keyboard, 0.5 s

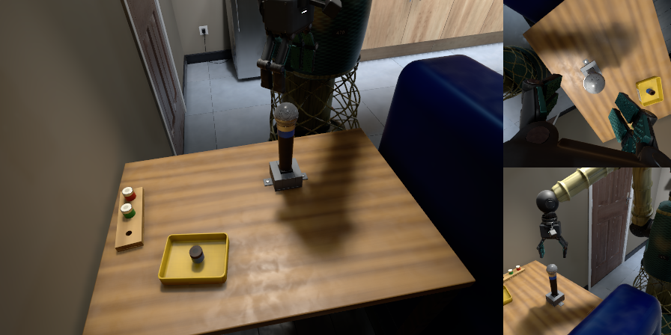R 54 264 548, 0 100 1, -63 0 -78, 90. Camera 546, -5 68 73, 100 7 0

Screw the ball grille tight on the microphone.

> d12 r28 w44
